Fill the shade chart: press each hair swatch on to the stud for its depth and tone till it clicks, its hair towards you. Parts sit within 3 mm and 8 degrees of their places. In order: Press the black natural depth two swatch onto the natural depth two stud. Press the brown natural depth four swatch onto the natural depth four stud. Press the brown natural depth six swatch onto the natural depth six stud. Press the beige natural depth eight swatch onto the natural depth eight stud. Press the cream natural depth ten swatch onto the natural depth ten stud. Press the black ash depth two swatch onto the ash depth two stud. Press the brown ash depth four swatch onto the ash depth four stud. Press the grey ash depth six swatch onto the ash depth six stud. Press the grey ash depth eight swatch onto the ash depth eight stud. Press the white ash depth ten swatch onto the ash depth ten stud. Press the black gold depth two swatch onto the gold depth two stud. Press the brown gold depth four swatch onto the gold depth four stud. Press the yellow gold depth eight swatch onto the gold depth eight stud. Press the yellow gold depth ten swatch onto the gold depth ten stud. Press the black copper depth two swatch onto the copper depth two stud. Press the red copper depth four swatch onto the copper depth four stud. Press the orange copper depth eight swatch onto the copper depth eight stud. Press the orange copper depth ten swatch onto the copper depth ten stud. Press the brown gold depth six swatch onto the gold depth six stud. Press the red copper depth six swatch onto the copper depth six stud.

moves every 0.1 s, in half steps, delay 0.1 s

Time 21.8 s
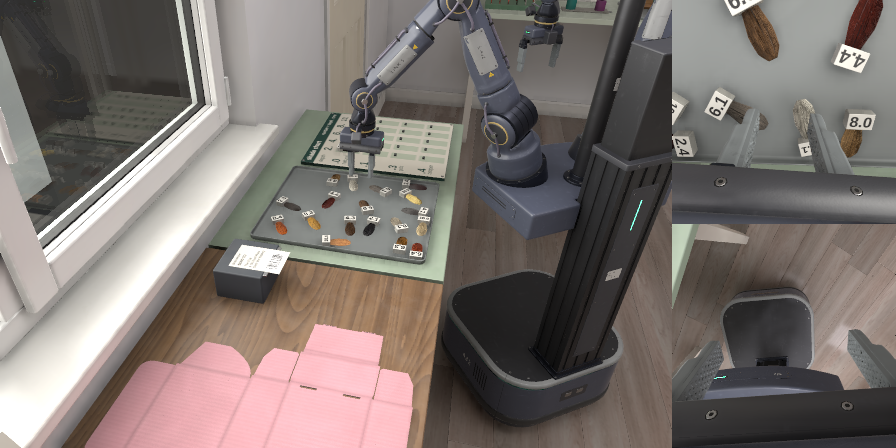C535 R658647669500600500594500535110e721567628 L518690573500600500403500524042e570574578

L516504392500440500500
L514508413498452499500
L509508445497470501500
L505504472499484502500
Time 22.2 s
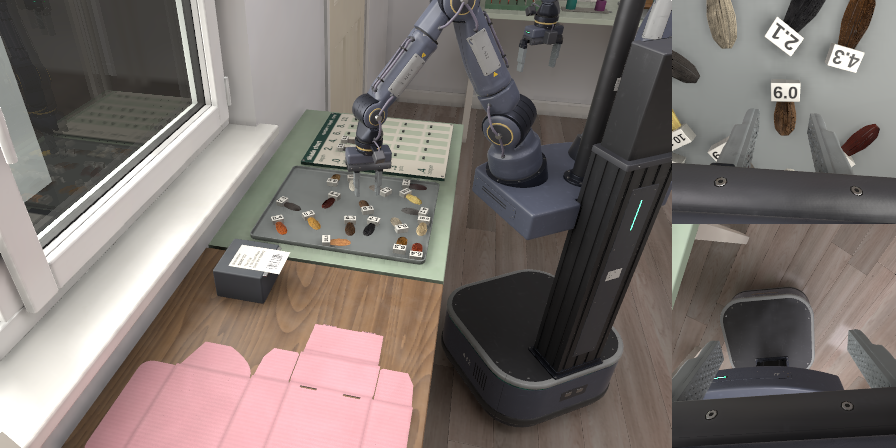C535 R657647669500600500594500535110e721567628 L521692552500600500402500483042e568574575

L504500491500494500500
hold
hold
hold
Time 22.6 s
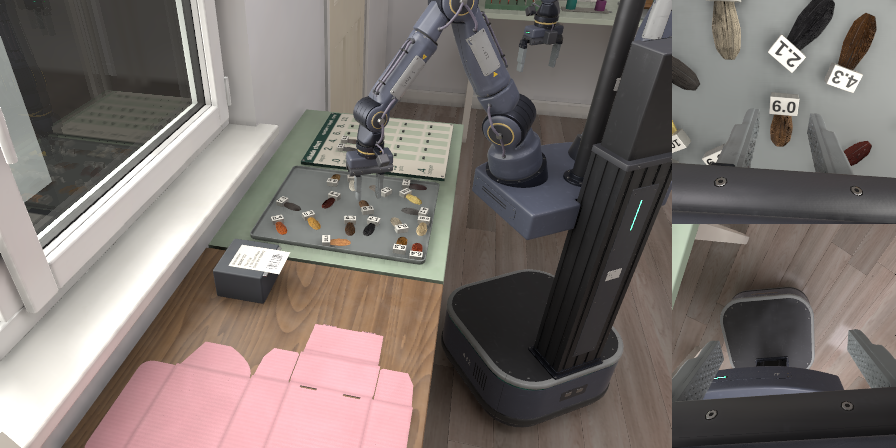C535 R657647669500600500594500535110e721567628 L521692550500600500402500478042e567575574

hold
L502500501
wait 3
L501512498
L499526497
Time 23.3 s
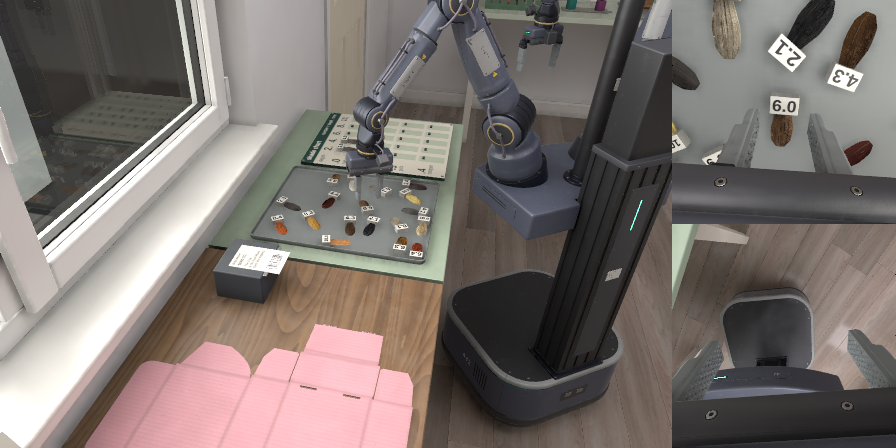C535 R657647669500600500594500535110e721567628 L521692551500600500402500478042e567575574

L499538497
L501538498
L503530499
L503522499500500500480
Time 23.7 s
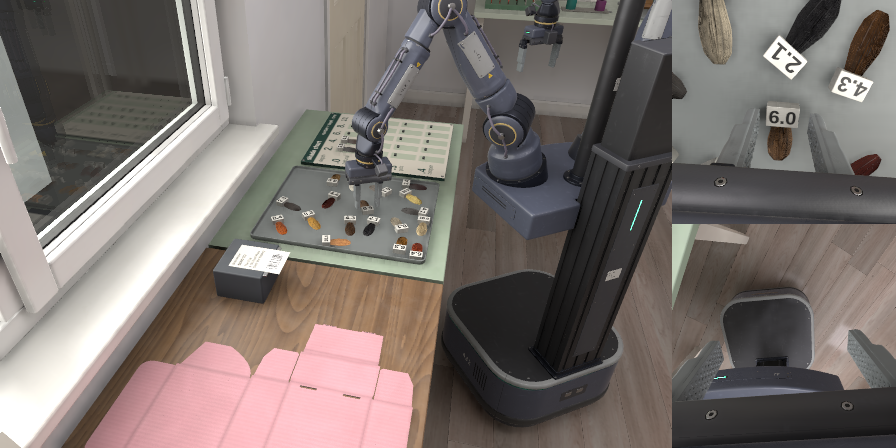C535 R657647669500600500594500535110e721567628 L521700550500600500402500479042e561579576

L503512499
hold
hold
hold
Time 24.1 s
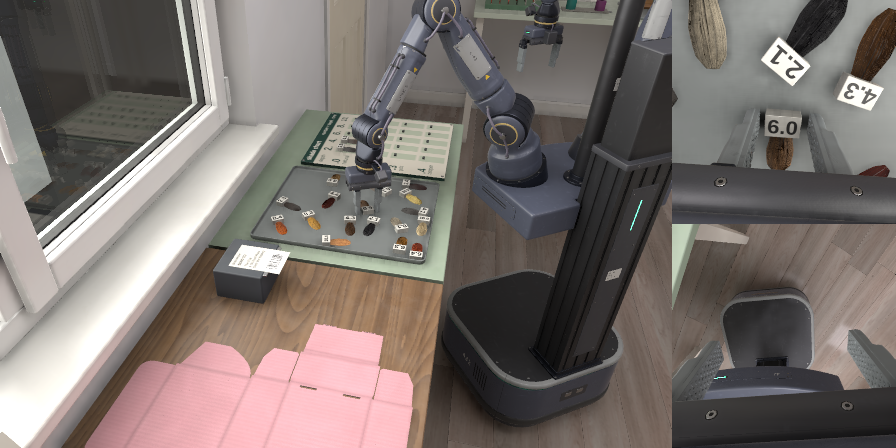C535 R657647669500600500594500535110e721567628 L521703550500600500402500479035e559581577

hold
L501496498
L501482498
L502466501500500500490
L501450507502502501500
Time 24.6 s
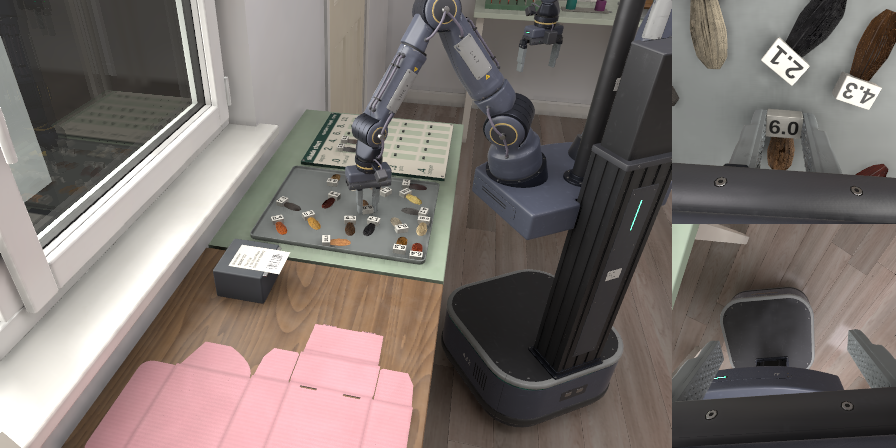C535 R657647669500600500594500535110e721567628 L521702550500600500402500479029e560580577

L500440515500508500500
L498454542500522500500
L495478571500536500500
L493492597500548500500
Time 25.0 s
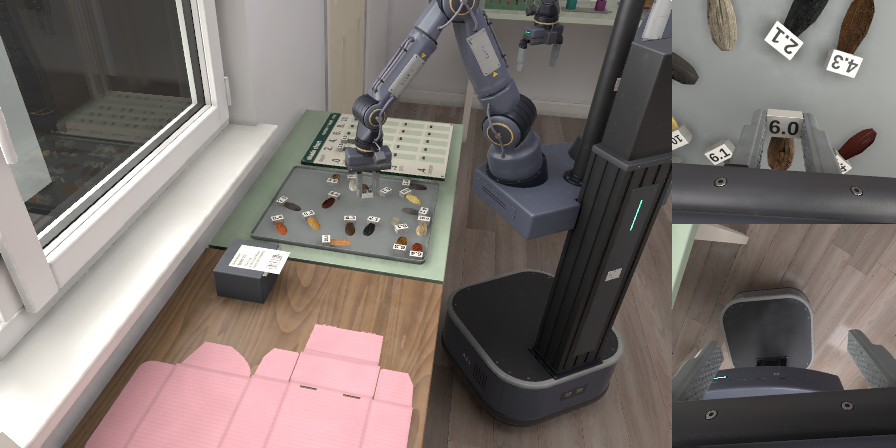C535 R658647668500600500594500535110e721567628 L520691555500600500401500487029e569574575

L493496614500558500500
L493498624500562500500
L493500624500562500500
L492500622502562501500
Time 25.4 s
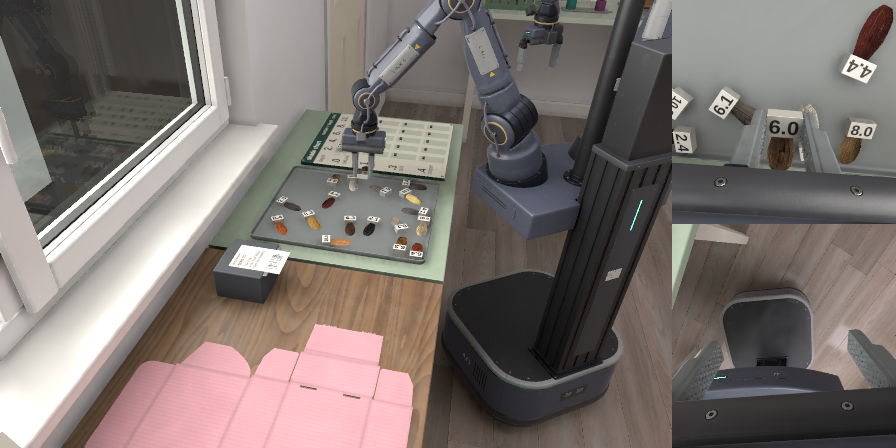C535 R658647669500600500594500535110e721567628 L518690579500600499404500527029e571573579

L490498625502564501500
L491498624500564500500
L491498624500564500500
L492498622502562501500
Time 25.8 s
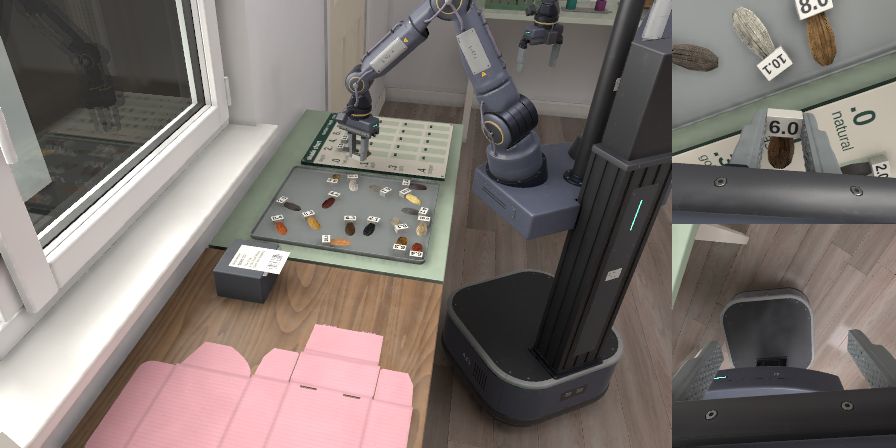C535 R657647669500600500594500535110e721567628 L516690606500600499427500569029e569576589

L491498624502562501500
L492498622500562500500
L492500622500562500500
L492502622502562501500
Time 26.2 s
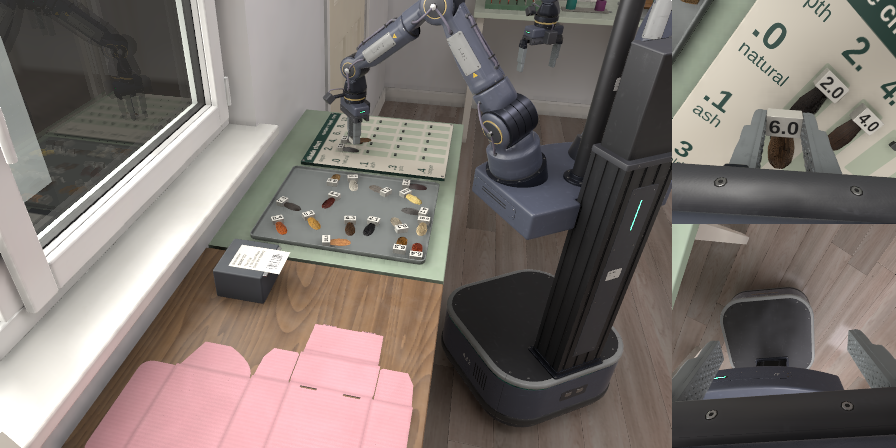C535 R658647669500600500594500535110e721567628 L514690633500600499467501594029e566582601

L491506617502560501500
L492516605502554501500
L494522584500542500500
L497518550500526500500
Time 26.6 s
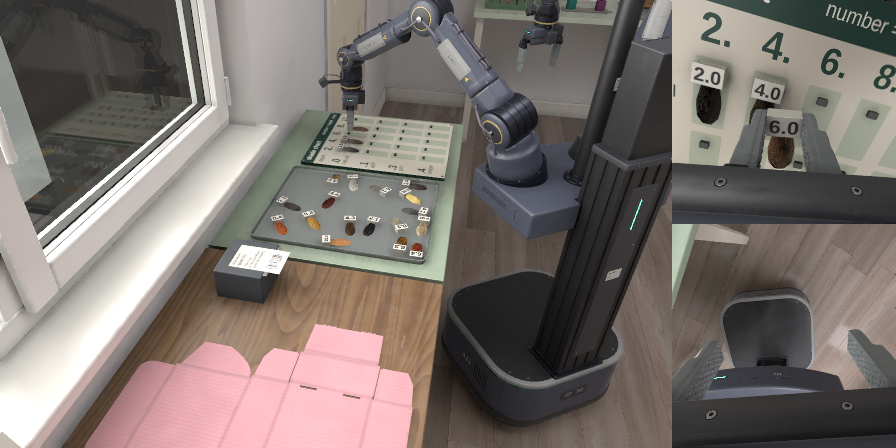C535 R658647669500600500594500535110e721567628 L512692659500600500511500599029e561593613

L498510527502514501500
hold
hold
hold
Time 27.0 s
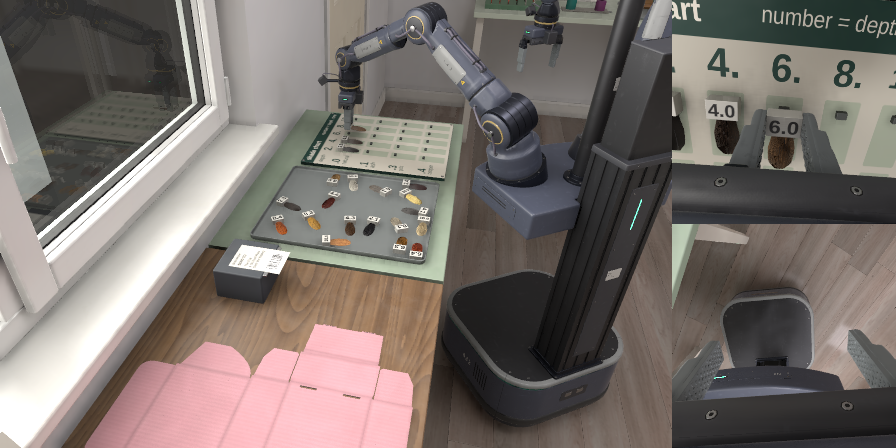C535 R658647669500600500594500535110e721567628 L511695666500600500524500597029e560599617

L503500499500500500500
hold
L501510498
L500520500
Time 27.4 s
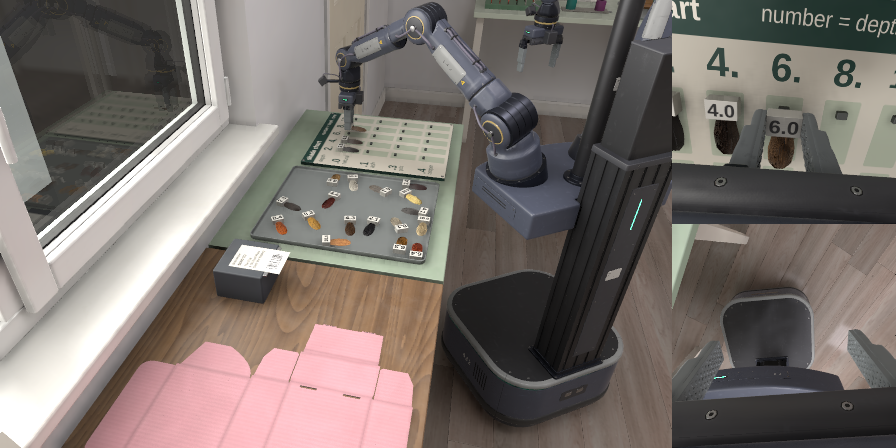C535 R658647669500600500594500535110e721567628 L511696666500600500524500597029e560599617

L500522500
L500516500
L503516499
L503520499
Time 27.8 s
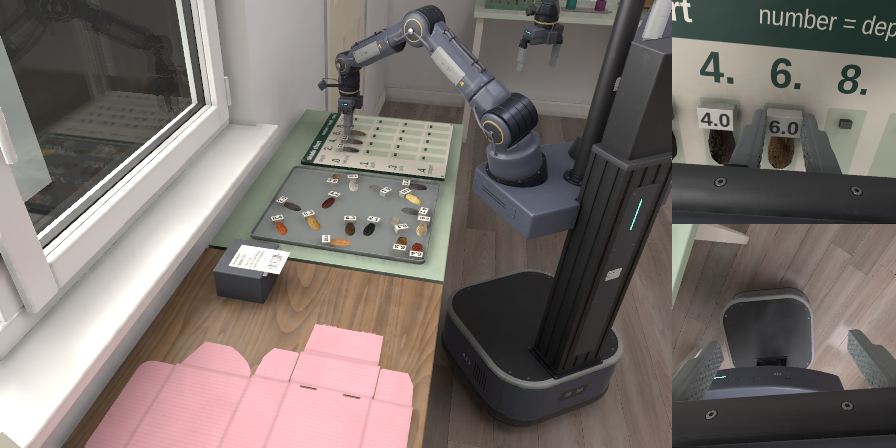C535 R658647669500600500594500535110e721567628 L510699666500600500524500597029e559601618

hold
hold
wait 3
L503516497
L503512499
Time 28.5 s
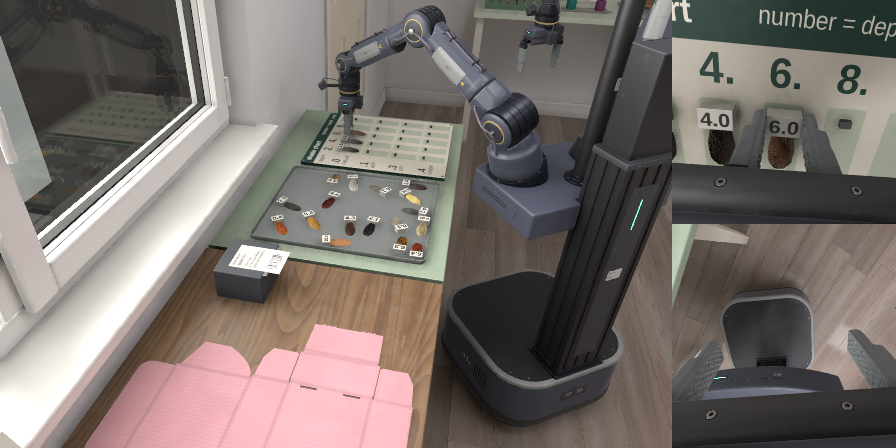C535 R658647669500600500594500535110e721567628 L510699666499600500524500597029e559601619

L503508499
L503506497
L504506495
L504504495
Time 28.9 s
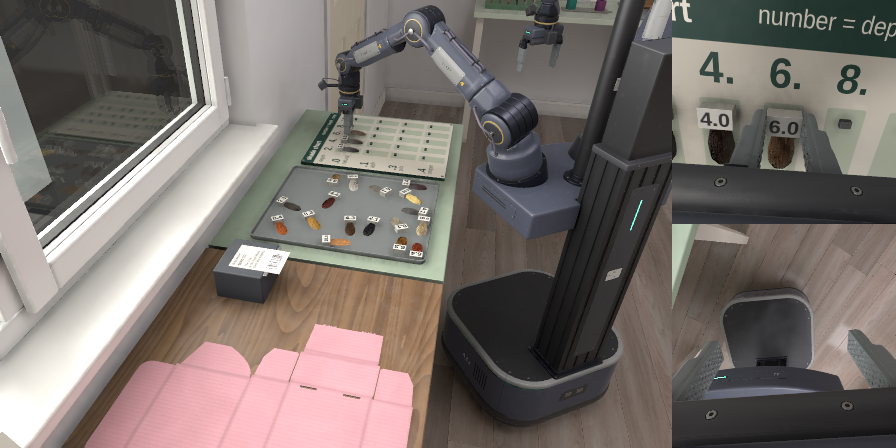C535 R658647669500600500594500535110e721567628 L510699666499600500524500597029e559601619

L502504496
L500506496
hold
L501506498
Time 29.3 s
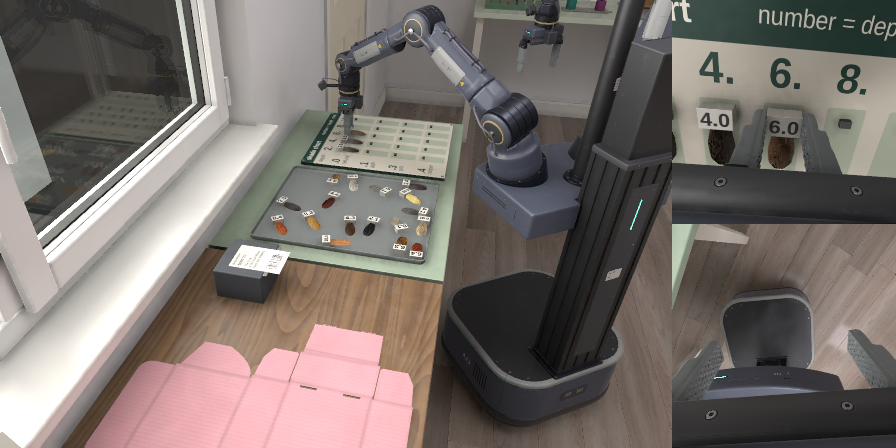C535 R658647669500600500594500535110e721567628 L510699666500600500524500597029e559601618

L500506500
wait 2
L502504501
L504504500
L504506500
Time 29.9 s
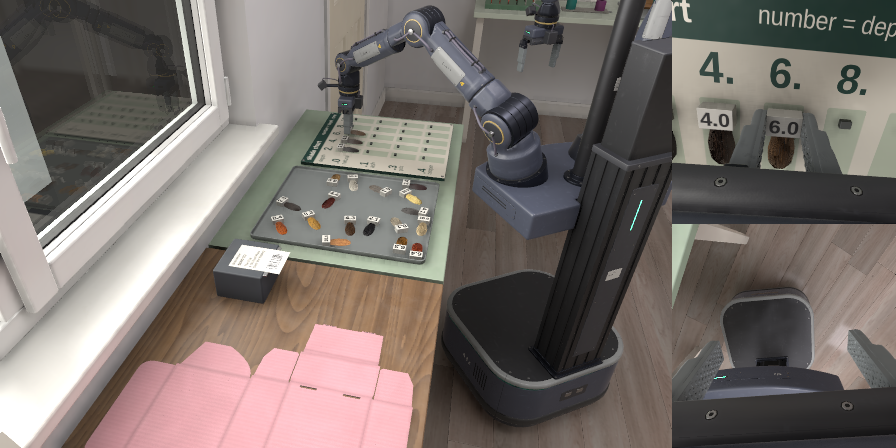C535 R658647669500600500594500535110e721567628 L510699666500600500524500597029e559601619

hold
L508504497
hold
L506506496
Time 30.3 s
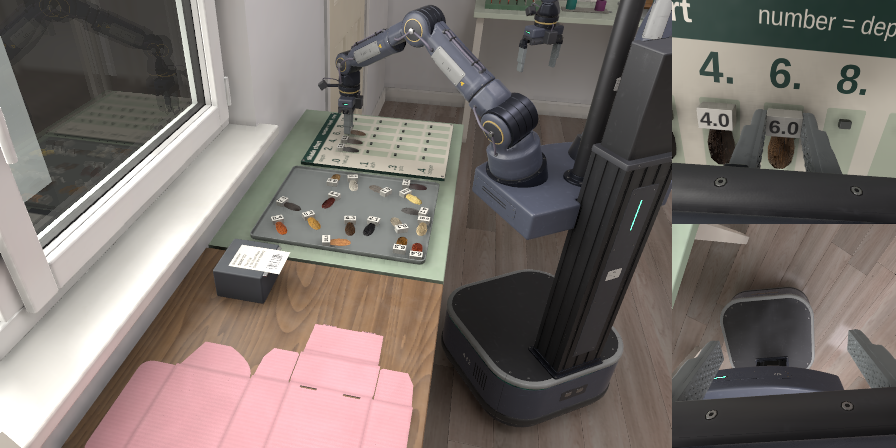C535 R658647669500600500594500535110e721567628 L511699666499600500524500597029e559601619

hold
L503502497
L503504499
L503506499
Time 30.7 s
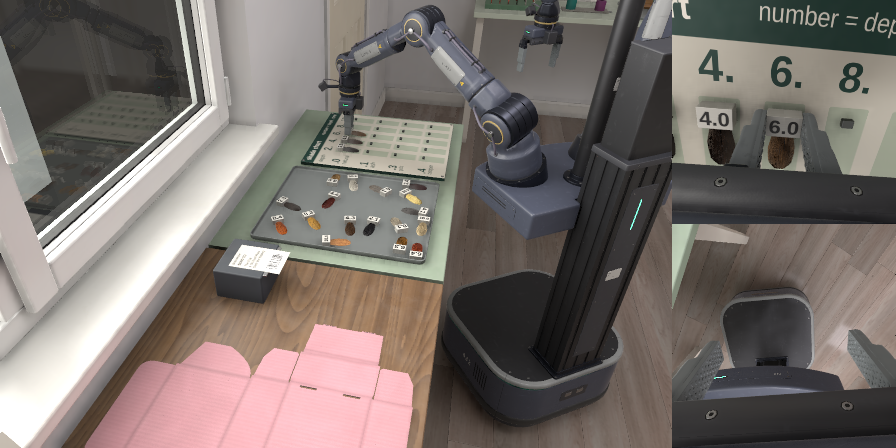C535 R658647669500600500594500535110e721567628 L511700666500600500524500597029e559601618

L503508499502500501500
L503510499
L503510499
L503510499502500501500
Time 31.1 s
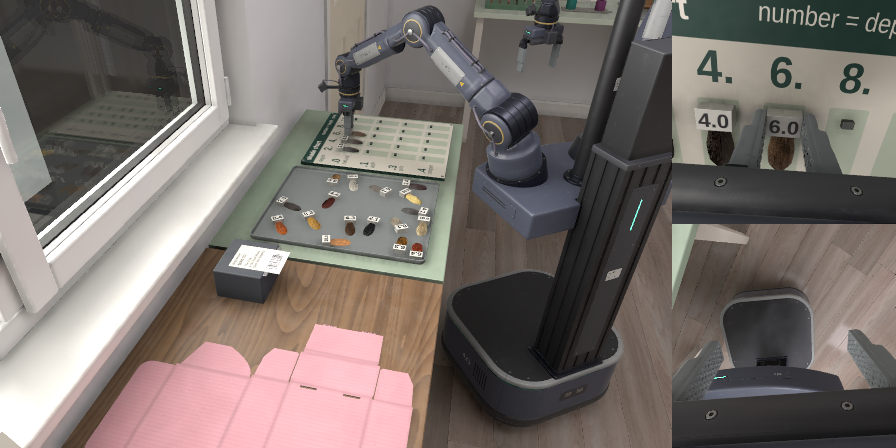C535 R658647669500600500594500535110e721567628 L511700666500600501524499597029e558601618

hold
L503508499501500498500
L503510499
hold
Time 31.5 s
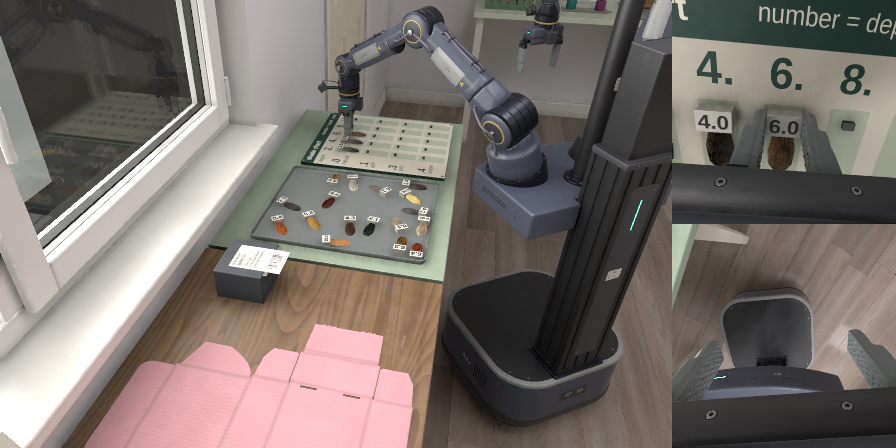C535 R658647669500600500594500535110e721567628 L511701666501600501524499597029e558601618

L501498498500500500500
hold
hold
hold
hold
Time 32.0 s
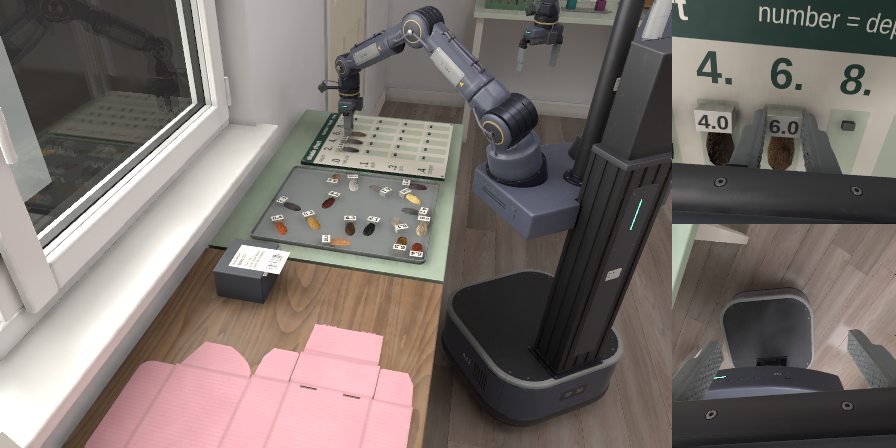C535 R658647669500600500594500535110e721567628 L511701666501600501524499597029e558601618

L500500500500500500514
L500500500500500500513
hold
hold
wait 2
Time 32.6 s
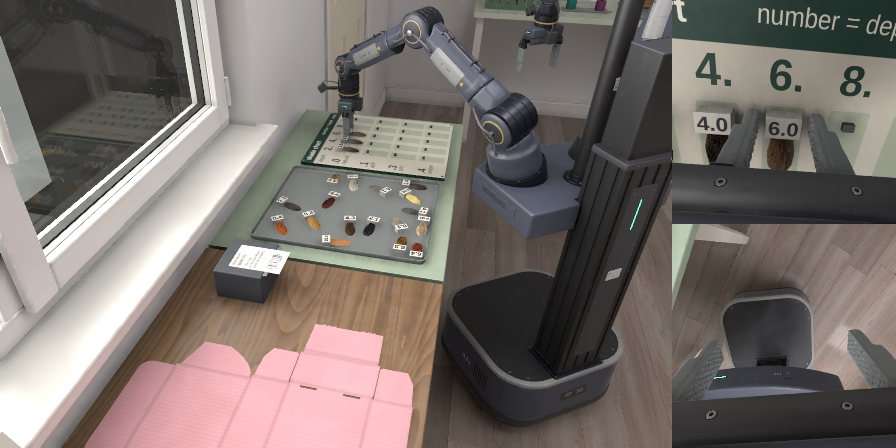C535 R658647669500600500594500535110e721567628 L511701666501600501524499597042e558602619

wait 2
L503492499
L503480499
L500466494499498502500
L500452489499494502500
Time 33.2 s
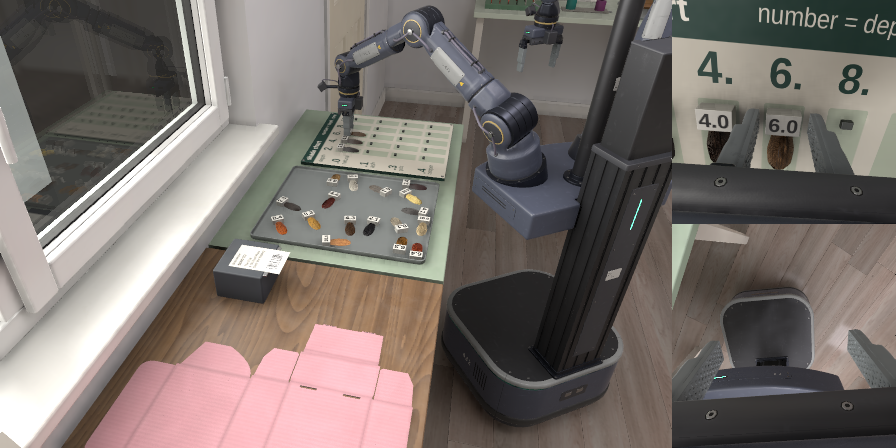C535 R658647669500600500594500535110e721567628 L511699666501600501524499597042e559601618

L497452471500484500500
L491468442500468500500
L486486412500452500500
L482494385500438500500
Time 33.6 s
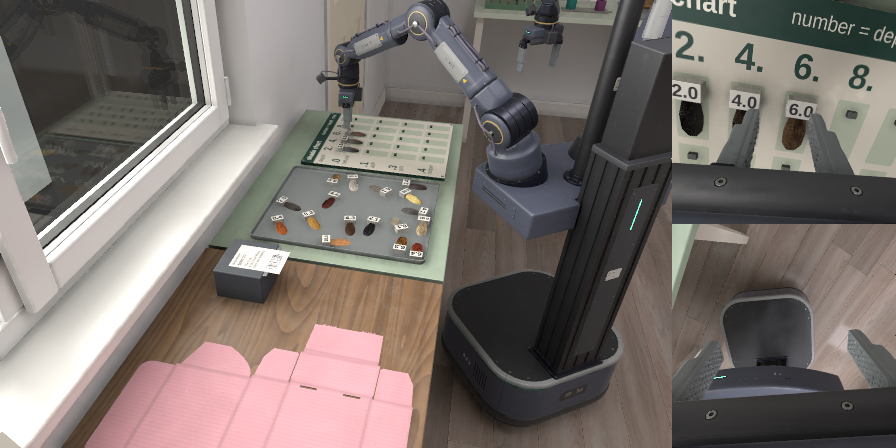C535 R658647669500600500594500535110e721567628 L509691660500600500511500599042e561594613

L480498373500430500500
L480498369500426500500
L480498364498424499500
L479498366498424499500
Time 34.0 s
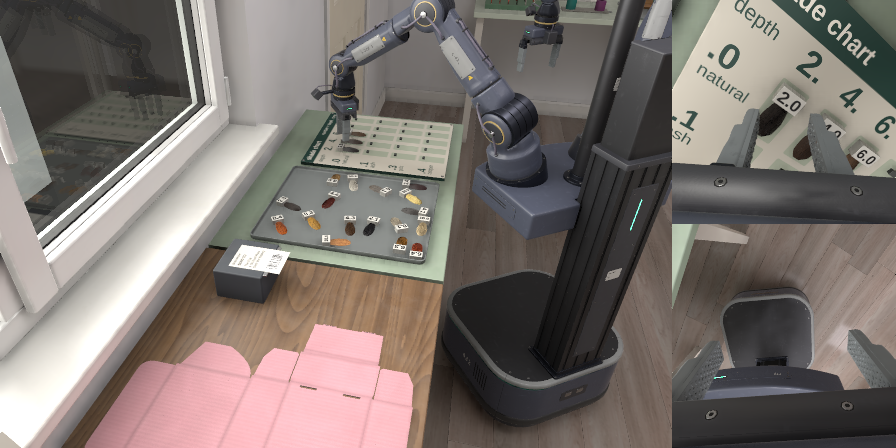C535 R658647669500600500594500535110e721567628 L505690633500600500462499592042e561586602

L478500368500426500500
L480500369500428500500
L482502374500432500500
L483506394500442500500
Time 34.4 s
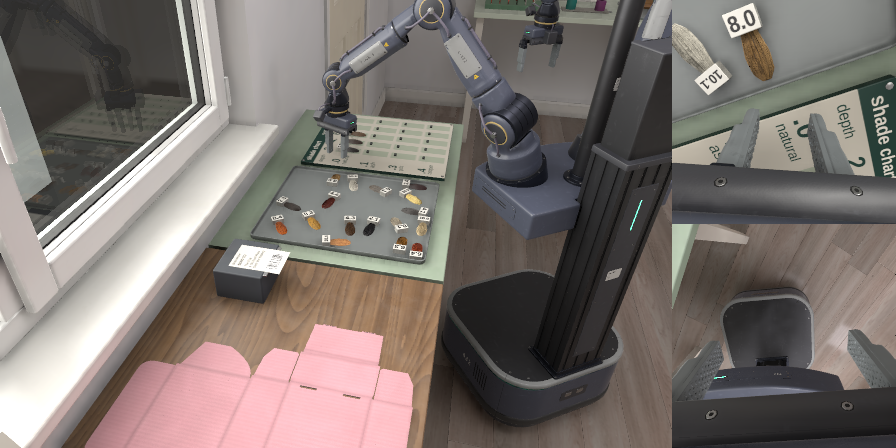C535 R658647669500600500594500535110e721567628 L500691605500600500418500557042e561583593

L489508422500456500500
L495506455498474499500
L499502480498490499500
L500498494499498502500
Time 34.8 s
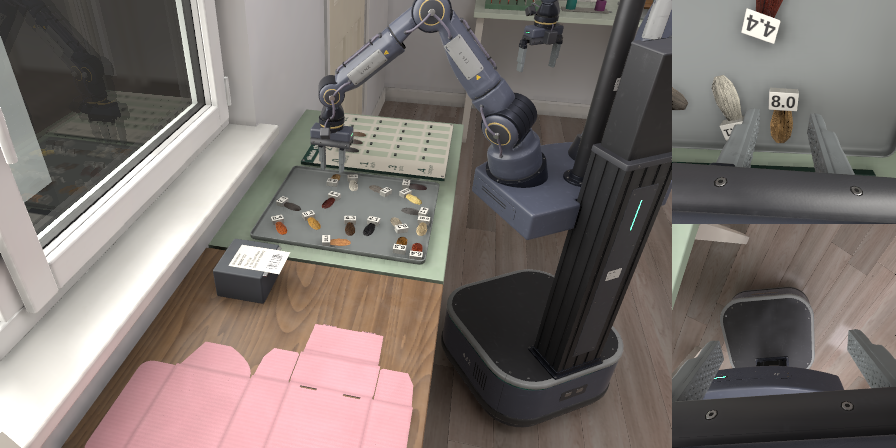C535 R657647669500600500594500535110e721567628 L498692587501600500404500527042e558584589

hold
hold
L501498498500500500500
L501504498
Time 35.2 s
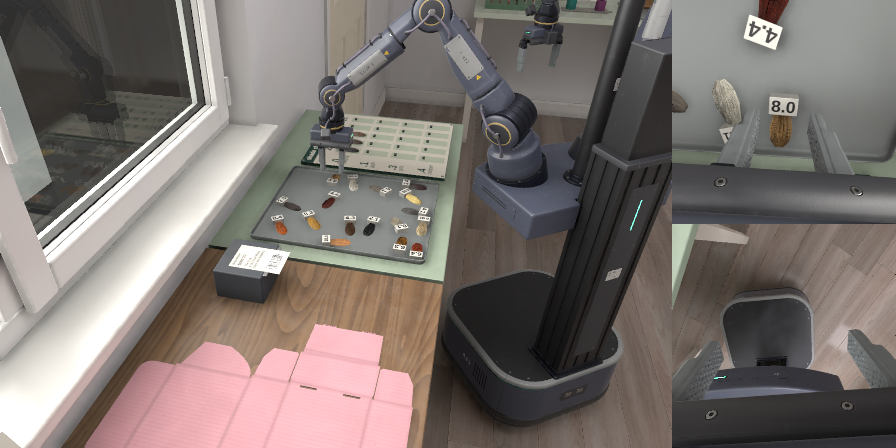C535 R657647669500600500594500535110e721567628 L497692587500600500403500526042e558584589

L503518499
L503530499
L503536499
L503536499
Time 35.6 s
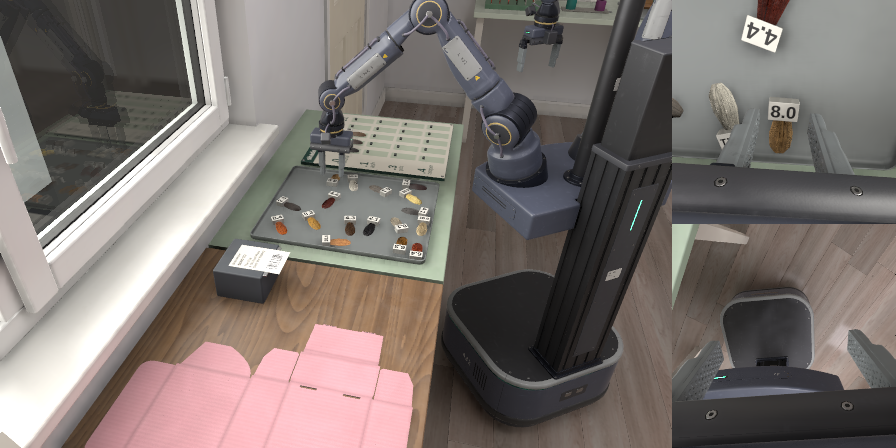C535 R657647669500600500594500535110e721567628 L497696586500600500403500526042e556586590

L503528499
L502518501500500500480
hold
hold
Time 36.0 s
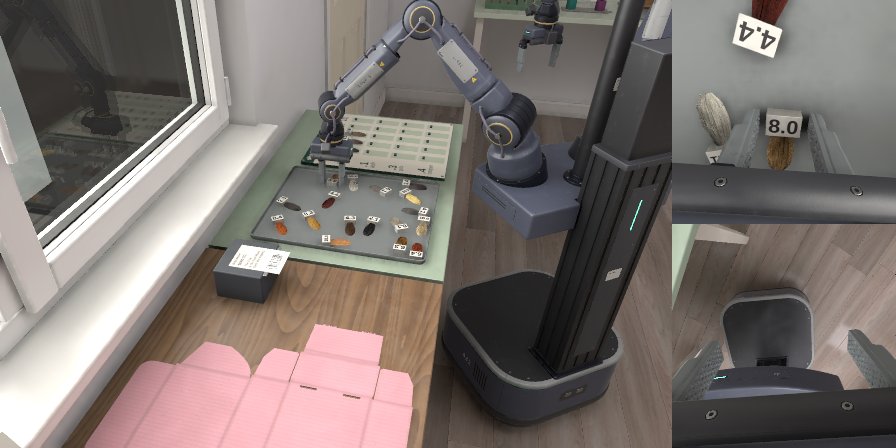C535 R657647669500600500594500535110e721567628 L497703587500600500403500526042e553589591

hold
hold
hold
L501492498
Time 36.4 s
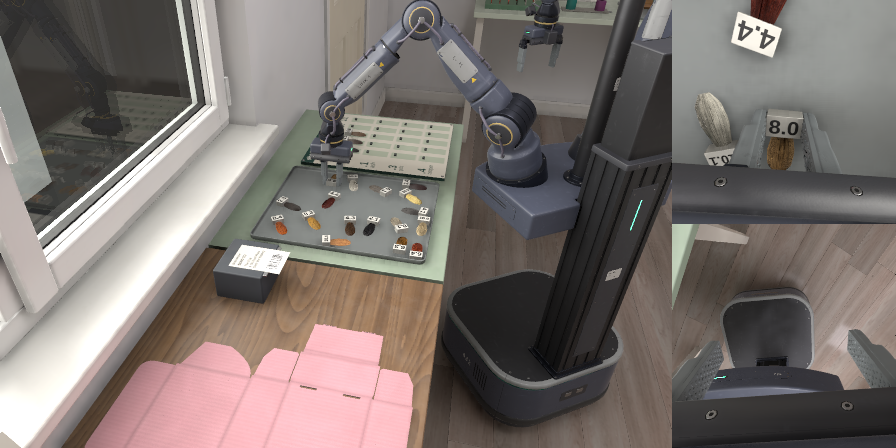C535 R657647669500600500594500535110e721567628 L497703587500600500403500526029e553589591

L501476498
L502458501500502500490
L505442509500504500500
L508444527500512500500
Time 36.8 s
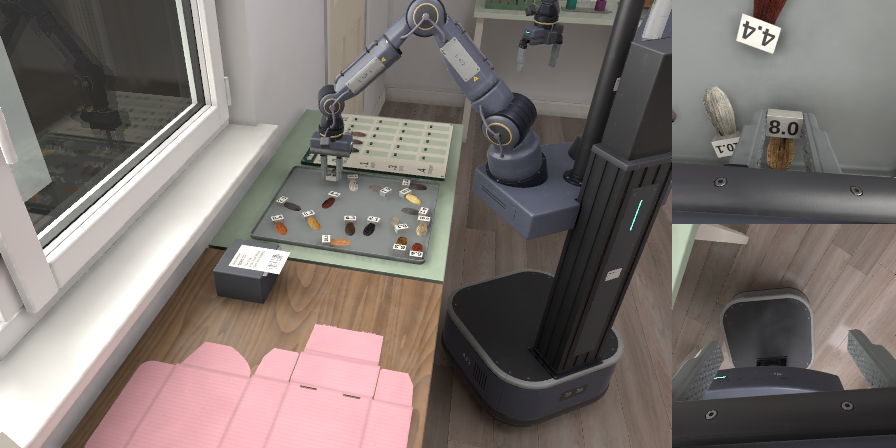C535 R657647669500600500594500535110e721567628 L497697587500600500404500526029e555587591

L512462557500528500500
L517484587500542500500
L522496610500552500500
L526498623500560500500
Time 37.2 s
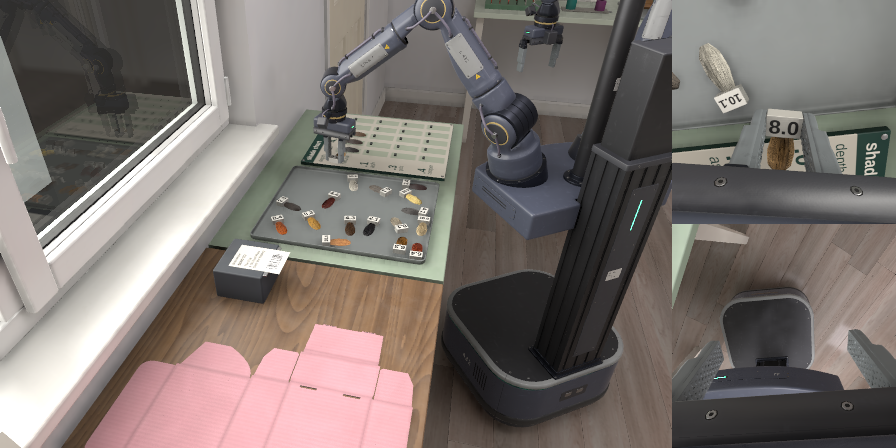C535 R657647669500600500594500535110e721567628 L500690601500600500412500548029e560583592

L526498632500564500500
L525498629502562501500
L528498634502564501500
L526498632500562500500
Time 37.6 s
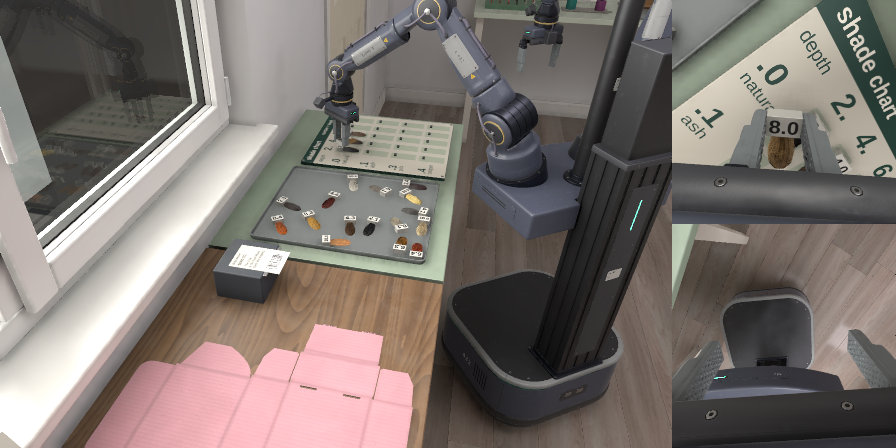C535 R657647669500600500594500535110e721567628 L505690630500600500445500583029e562585601

L525498629500560500500
L525500629503562499500
L525502629503562499500
L524510622502560501500
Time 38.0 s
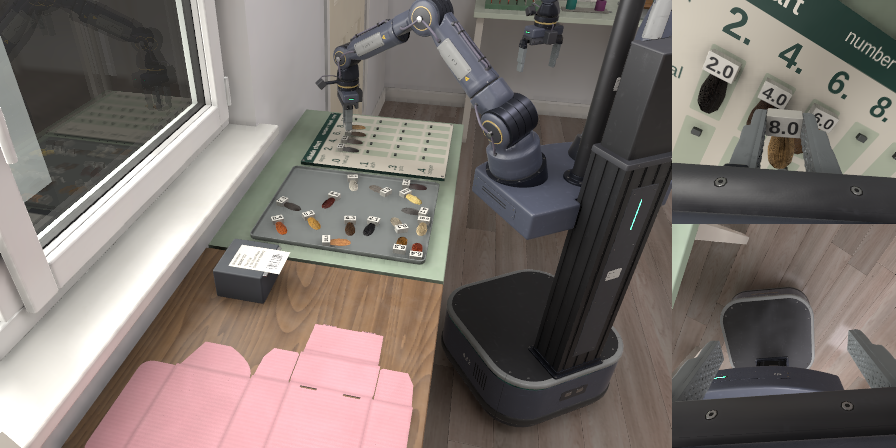C535 R658647669500600500594500535110e721567628 L510691658501600500488500599029e562592612

L522520604502550501500
L517522576502536501500
L509514542502522501500
L504506517
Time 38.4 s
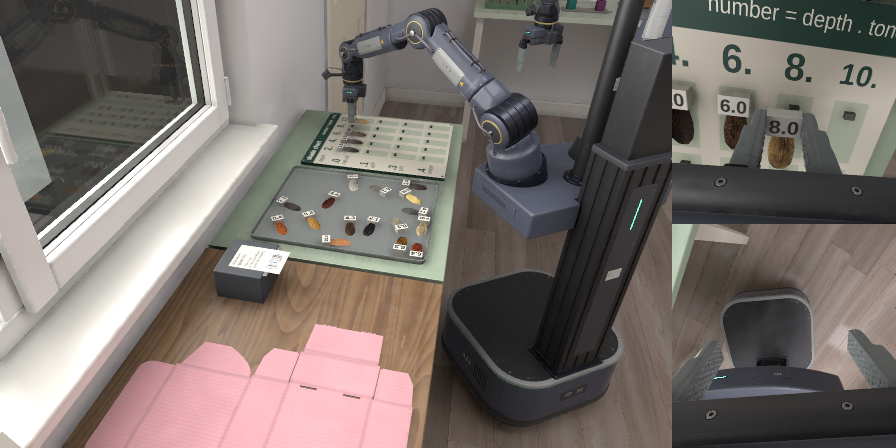C535 R658647669500600500594500535110e721567628 L514695679500600500522500598029e561604624

L502500505500502500500
hold
hold
hold
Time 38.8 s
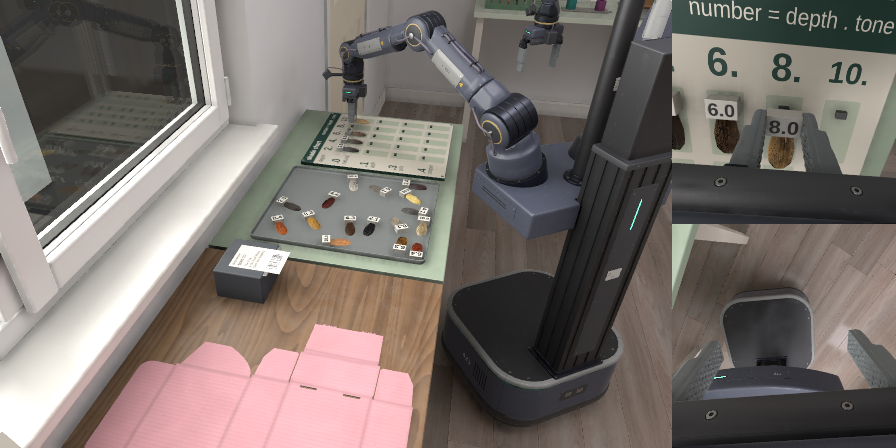C535 R658647669500600500594500535110e721567628 L514695680500600500524500597029e561606625

hold
hold
L500498496
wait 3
L502510501
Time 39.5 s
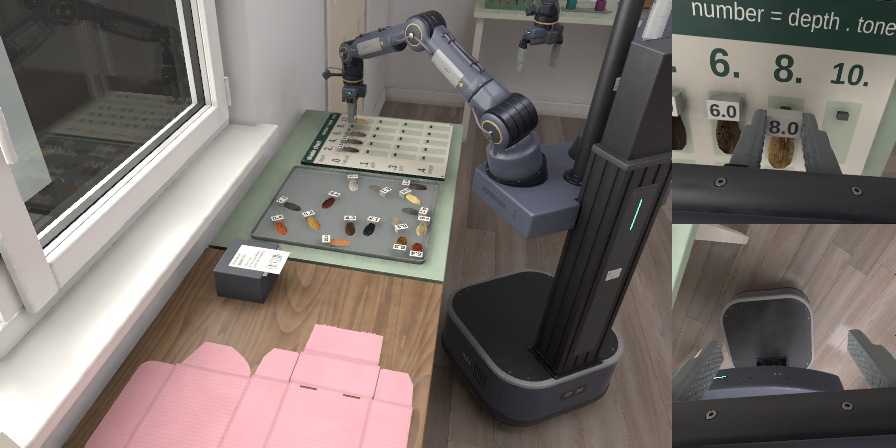C535 R658647669500600500594500535110e721567628 L514695680500600500524500597029e561606625

L502520501
L502522501500502500500
L501516498
L501514498
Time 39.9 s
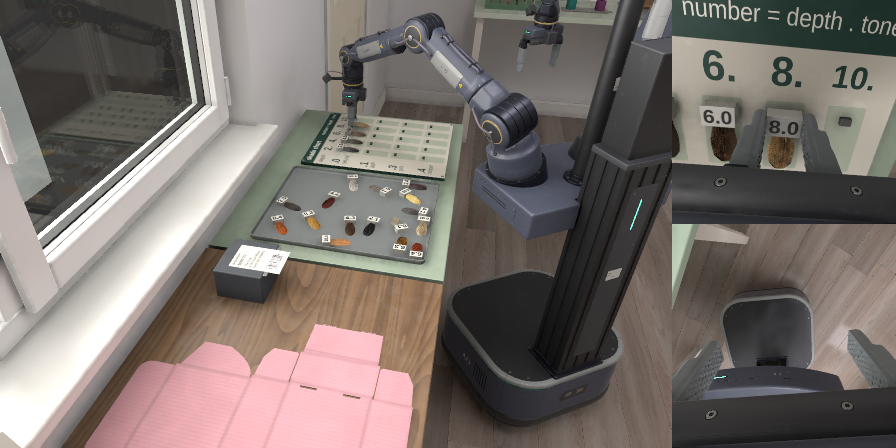C535 R658647669500600500594500535110e721567628 L514699680501600500524500597029e561608626

L501516498
hold
hold
hold
